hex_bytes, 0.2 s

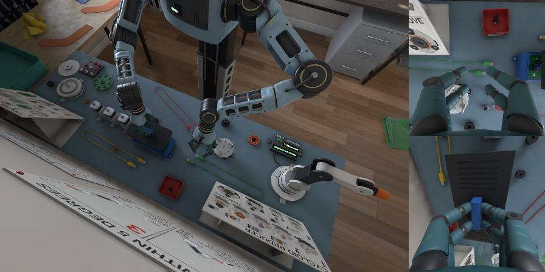R -260 739 359, 0 99 -17, 43 15 89, 9, tips 19 -14 130, 19 12 130, -19 12 130, -19 -13 130. L -15 736 261, -15 95 -28, -90 -1 43, 30, tips 19 23 131, 19 -24 130, -19 -23 131, -19 23 131. Base. Camera 1684, 0 92 40, 100 0 0

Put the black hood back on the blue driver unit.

7FC80A846800800800FFF8008008008008008008008008008008008007FF8057FE800800800B9F800800800800800800800800800800800800800800800
